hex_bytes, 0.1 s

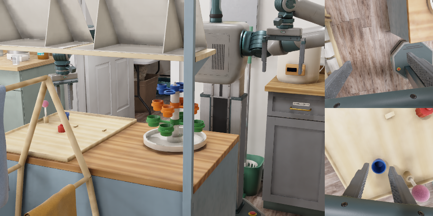R -465 547 2075, 0 100 0, -81 0 -59, 46. L 472 314 1763, 0 100 0, -91 0 42, 128. Base. Camera 618, 0 26 97, 100 0 0

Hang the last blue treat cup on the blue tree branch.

7FB804859800800800A4B800800800800800800000800800800
